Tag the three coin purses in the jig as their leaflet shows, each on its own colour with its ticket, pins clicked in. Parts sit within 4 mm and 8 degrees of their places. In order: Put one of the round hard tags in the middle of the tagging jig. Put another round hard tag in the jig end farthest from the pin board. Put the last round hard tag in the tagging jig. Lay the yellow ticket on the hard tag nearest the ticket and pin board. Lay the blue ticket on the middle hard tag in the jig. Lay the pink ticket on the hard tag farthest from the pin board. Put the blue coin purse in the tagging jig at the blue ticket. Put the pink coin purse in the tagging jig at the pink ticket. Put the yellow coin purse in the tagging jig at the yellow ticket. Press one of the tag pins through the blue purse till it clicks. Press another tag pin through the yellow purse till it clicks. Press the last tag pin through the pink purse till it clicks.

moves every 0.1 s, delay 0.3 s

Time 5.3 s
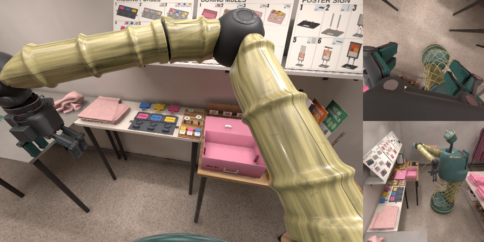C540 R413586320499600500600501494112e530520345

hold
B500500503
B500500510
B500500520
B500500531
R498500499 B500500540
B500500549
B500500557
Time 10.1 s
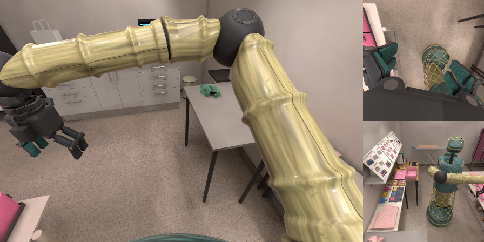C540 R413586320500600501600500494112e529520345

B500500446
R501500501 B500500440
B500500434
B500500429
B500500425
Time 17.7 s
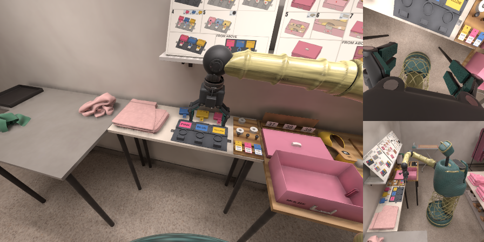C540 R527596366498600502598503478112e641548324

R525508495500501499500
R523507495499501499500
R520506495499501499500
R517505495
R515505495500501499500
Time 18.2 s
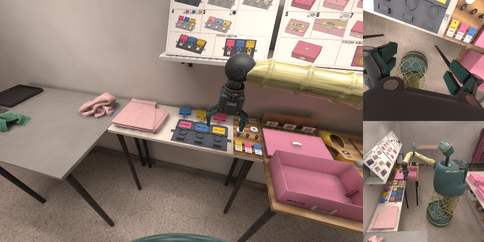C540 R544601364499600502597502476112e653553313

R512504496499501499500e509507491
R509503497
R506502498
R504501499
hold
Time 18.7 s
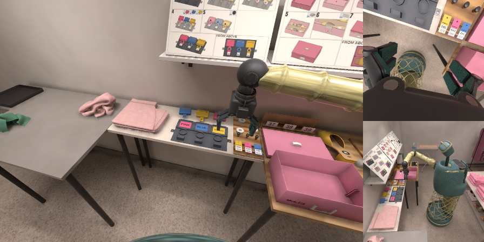C540 R554604361500600500597501474112e660556306

hold
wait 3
R499499499
hold
R499500500
R498500500
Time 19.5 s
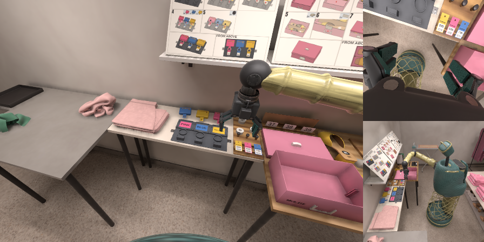C540 R556604361500600500597500474112e661557304

R499500500
R500500500500500500460
R503503502500500500460
R508508505500500500460
R516517510500500500465
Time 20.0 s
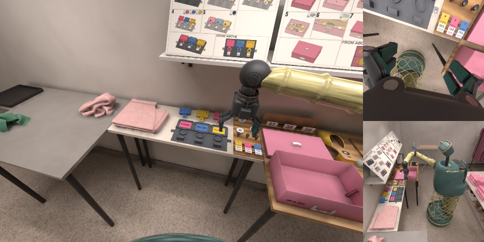C540 R555604361500600500597500474112e661557304

R524525515
R529530519
R532534521
R533535522e510520488
R534534523
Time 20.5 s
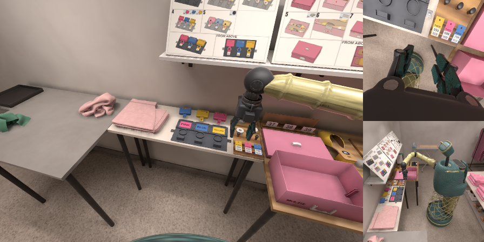C540 R564613366500600500597500474055e663561301

R534531527
R534526532
R532520538
R530514542
R527510543e493505512
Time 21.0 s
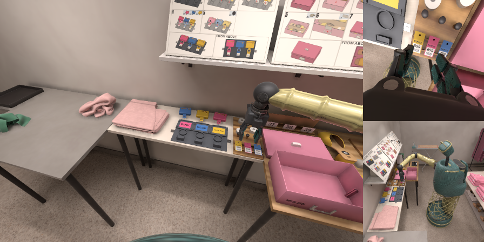C540 R582632380500600499597500474055e668570296

R525508542e491507515
R522506537
R519504532
R514505526
R510505520
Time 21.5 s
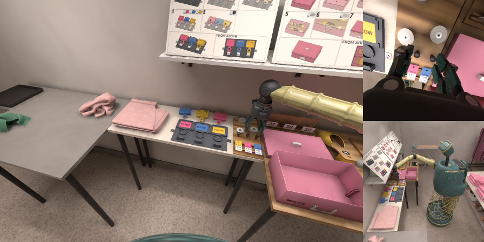C540 R598639402499600499597500474055e664573301

R505505513
R501505506
R500503501
hold
R499499500501500500500
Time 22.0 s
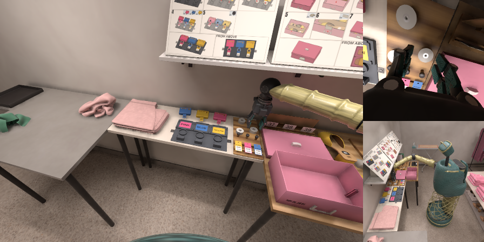C540 R605642413500600499597500474055e661574307

hold
hold
R500499499
hold
hold
R502503499500499500500
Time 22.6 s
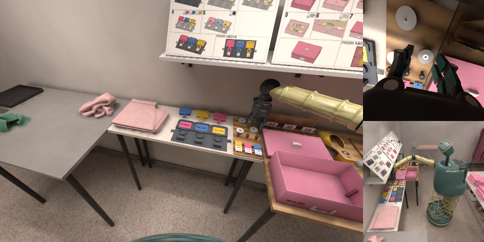C540 R605643413500600500597500474055e661574307

R504508499
R504511499
R502511499
R500509499
R499506499
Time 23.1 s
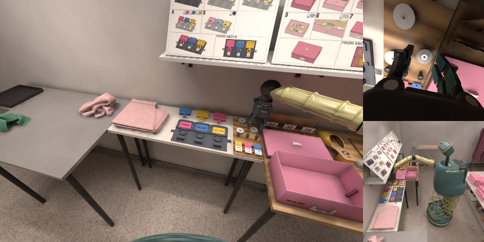C540 R606644413500600500597500475055e661575307

R499503500
hold
hold
R500500499500500500479
hold
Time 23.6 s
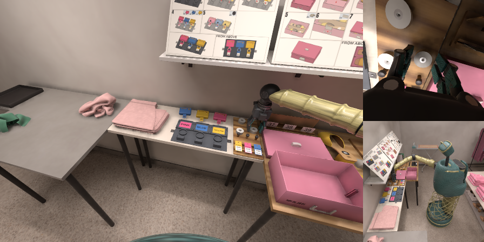C540 R606649412500600500597500475055e661576307

hold
R499499500
hold
R499499500500500500494
hold
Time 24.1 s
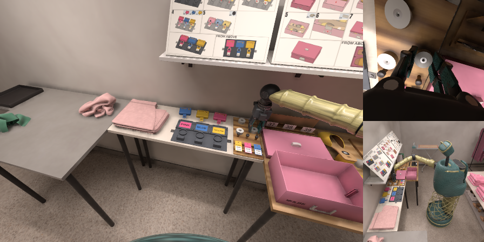C540 R607649412500600500597500475039e661576306

hold
R499494500
R498487500
R490478499
R480473498e496492505
R465480497e491495512
R454492495e488498516
R448498495e485498519
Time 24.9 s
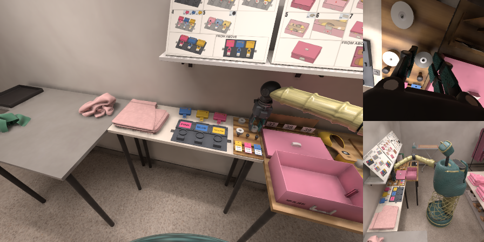C540 R605644412499600500597501475039e661574307

R448501494e482499522
R448500494e482500521
R448498495500500500500e480498522
R448500495e478499523
R448499495e477499523
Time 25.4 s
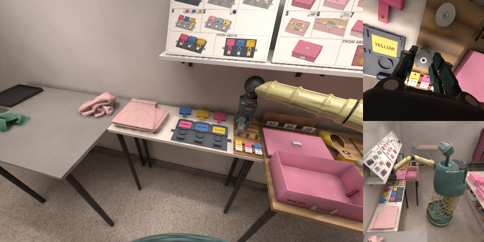C540 R581638410500600500597500475039e654572315

R448500495e476500523
R448500495e473500524
R451500495e474501522
R455501495
R462503496
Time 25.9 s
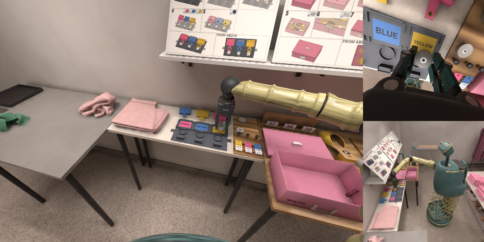C540 R553638407500600500597500475039e642571328

R469507496
R480511498
R489514498
R496512499
R499507500
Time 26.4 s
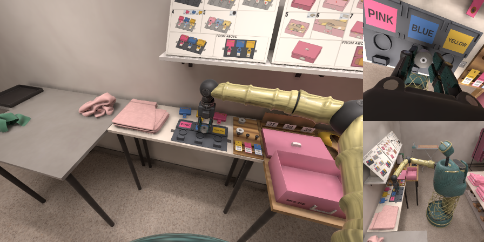C540 R530640405500600500597500475039e629572338

R499503500
hold
hold
R501499500
hold
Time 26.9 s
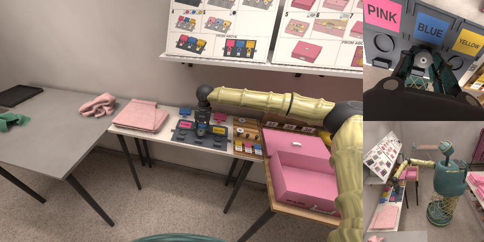C540 R527645405500600500597500475039e627574340

hold
hold
R499502500
R498504501
R498506501
R499506500
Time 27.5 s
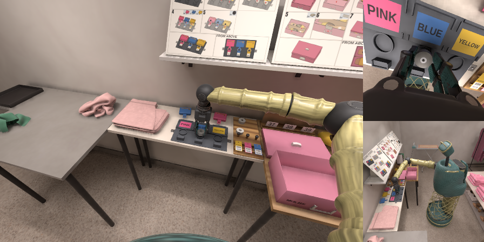C540 R527645405500600500597500475039e627574339

R500505500
R500505500
R500505500
R500504500
R500502499
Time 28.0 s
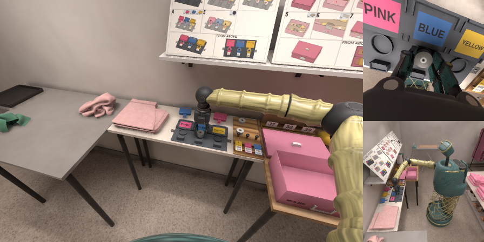C540 R527648405500600500597500475039e627575340

hold
hold
hold
R500500500500500500516
hold
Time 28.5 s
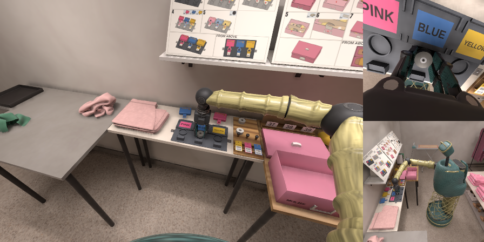C540 R527650405500600500597500475039e627576340

hold
hold
R499497500
R499491500e500500500
R505484502
R515478506
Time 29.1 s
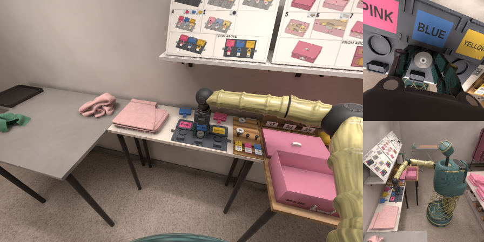C540 R527650405500600500597500475055e627576340

R527481512
R538491517
R546498520
R548500521e517503487
R548500520e516504488
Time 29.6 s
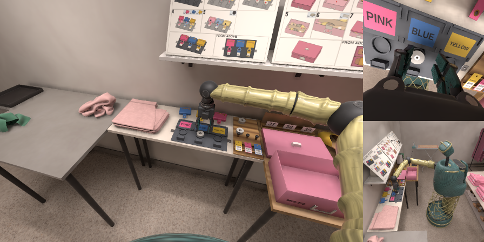C540 R533641408500600500597500475055e630573338

R547500520e515503488
R548499520
R548501520
R546499520
R543500518
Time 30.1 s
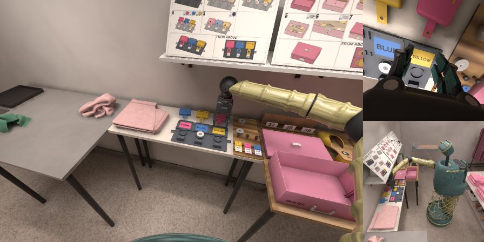C540 R559642419500600500597500475055e639574330

R538499516
R533499514e504503496
R527500512e503504497
R521502509
R513502506
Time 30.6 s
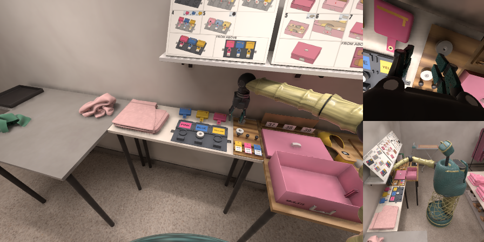C540 R584642429499600500597500475055e644574326

R506506502
R501504501
hold
R499500500
hold
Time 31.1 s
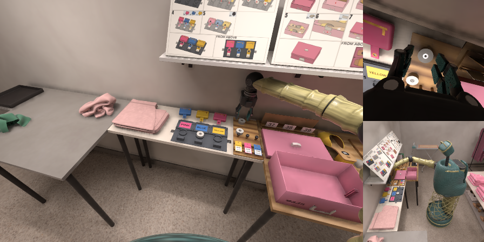C540 R594643433500600500597500475055e645575325

R499500500
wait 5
R501499499
hold
hold
hold
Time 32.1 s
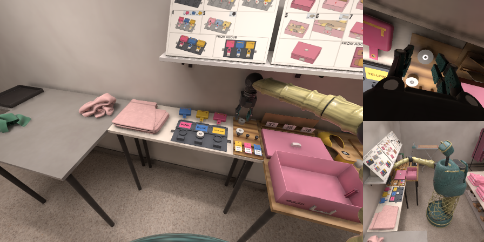C540 R594644434500600500597500475055e645576325

R502503499
R504506499
R503509499
R501511500
R500509500
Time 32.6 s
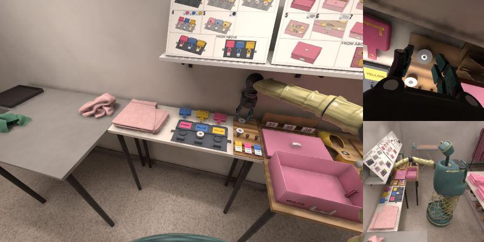C540 R595645433500600500597500475055e645576325

R499505500
hold
hold
R500500500500500500480
hold
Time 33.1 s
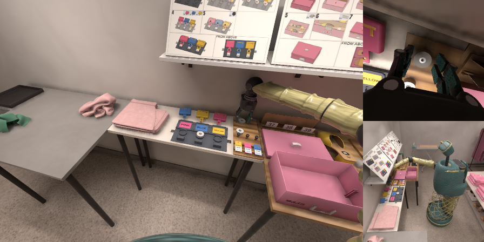C540 R596649433500600500597500475055e645578325

hold
R499499499
hold
R500499500500500500494
hold
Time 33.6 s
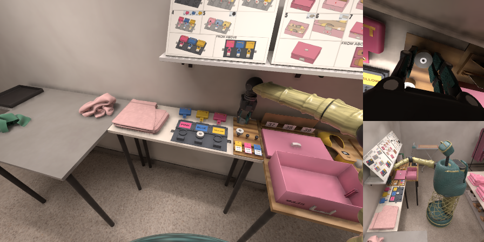C540 R596649433500600500597500475039e645578325

hold
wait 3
R498500500
hold
hold
hold
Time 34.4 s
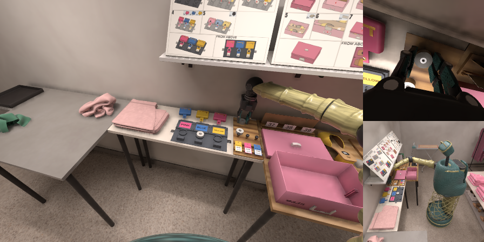C540 R596649433500600500597500475039e645578325

R500493500
R498485499
R489477497
R477473495
R462481492e492493507
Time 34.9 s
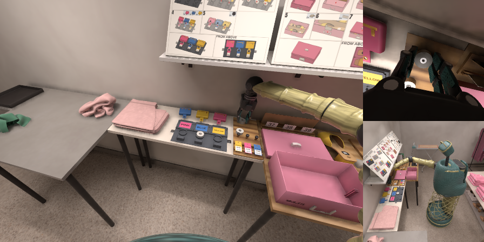C540 R595648433500600500597500475039e645577325

R452493489e489499510
R448500487e486500513
R447499487e485499513
R448500487e483501515
R447500488
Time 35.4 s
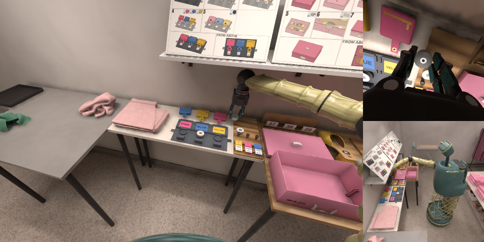C540 R578638429500600500597500475039e643572327

R448500488
R447500487
R446498488500499500500
R447499488e473501518
R449500488
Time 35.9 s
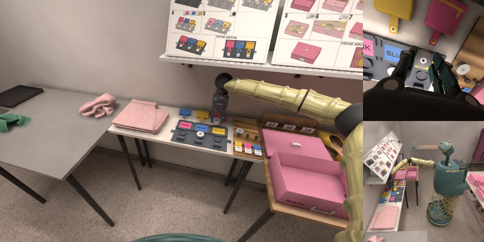C540 R549640422500600500597500475039e633573335

R449500487
R450499488
R453501489
R460503491e476505512
R467506492
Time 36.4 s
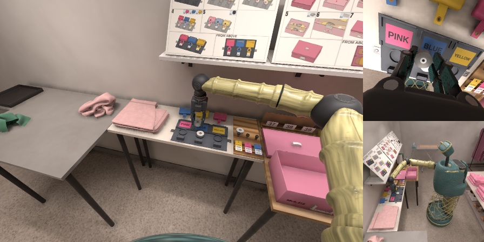C540 R520638416500600500597500476039e618571344

R478511494
R487514497
R494512499
R499508500
hold
